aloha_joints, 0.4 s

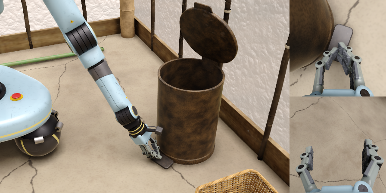R joints 8 24 100 59 -33 111, 539 -288 302, 73 37 -57, 62 -70 34, 104. L joints 30 22 23 -25 -13 -118, 345 588 28, 23 46 -86, 63 -74 -22, 1. Torso joints 23. Camera 1281 122 1009, -76 33 -56, 40 92 0
[0.520, 0.384, 0.394, -0.433, -0.233, -2.056, 0.01, 0.136, 0.427, 1.752, 1.021, -0.575, 1.942, 1.00, 0.023]

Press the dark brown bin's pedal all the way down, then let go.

[0.189, 0.425, 1.067, -0.242, -0.589, -2.138, 0.38, 0.136, 0.428, 1.753, 1.022, -0.575, 1.943, 1.00, 0.023]
